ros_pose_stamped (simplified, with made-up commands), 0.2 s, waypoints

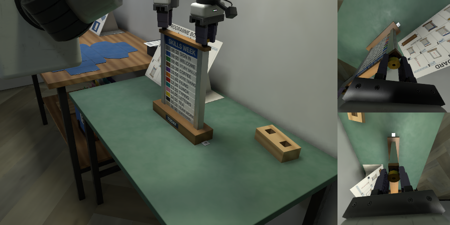R 476 -118 1087, 0 0 -100, -99 -17 0, 27. L 475 118 1086, 1 0 -100, 77 64 1, 27. Camera -94 -813 1337, 46 73 -50, 85 -53 1
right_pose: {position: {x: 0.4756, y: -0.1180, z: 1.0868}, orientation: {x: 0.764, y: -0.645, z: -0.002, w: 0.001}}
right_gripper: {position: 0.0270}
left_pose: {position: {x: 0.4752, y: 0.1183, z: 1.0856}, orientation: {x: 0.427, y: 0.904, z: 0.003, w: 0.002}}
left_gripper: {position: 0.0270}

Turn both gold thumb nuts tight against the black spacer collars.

right_pose: {position: {x: 0.4756, y: -0.1180, z: 1.0869}, orientation: {x: 0.765, y: -0.644, z: -0.002, w: 0.001}}
right_gripper: {position: 0.0370}
left_pose: {position: {x: 0.4750, y: 0.1183, z: 1.0847}, orientation: {x: 0.427, y: 0.904, z: 0.003, w: 0.002}}
left_gripper: {position: 0.0370}
